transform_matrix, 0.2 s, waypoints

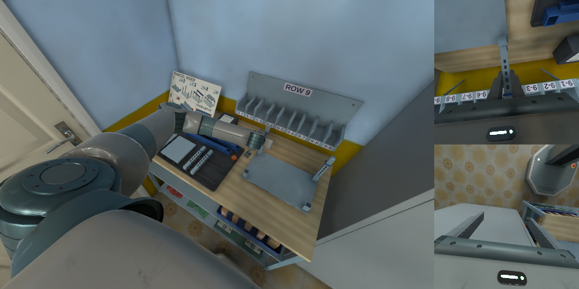R 360 -495 1041, 0 0 -100, 0 100 0, 128. L 776 174 922, 77 1 -64, 0 100 0, 19. Base. Head 34 49. Camera 120 42 1576, 54 37 -75, 56 -83 0
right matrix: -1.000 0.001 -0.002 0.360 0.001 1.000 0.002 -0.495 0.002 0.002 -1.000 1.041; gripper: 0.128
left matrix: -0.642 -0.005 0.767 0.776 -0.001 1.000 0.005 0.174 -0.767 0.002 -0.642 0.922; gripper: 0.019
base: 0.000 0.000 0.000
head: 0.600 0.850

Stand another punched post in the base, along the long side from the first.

right matrix: -1.000 0.001 -0.001 0.360 0.001 1.000 0.001 -0.495 0.001 0.001 -1.000 1.041
left matrix: -0.642 -0.005 0.767 0.775 -0.001 1.000 0.005 0.174 -0.767 0.003 -0.642 0.897; gripper: 0.000
head: 0.598 0.850
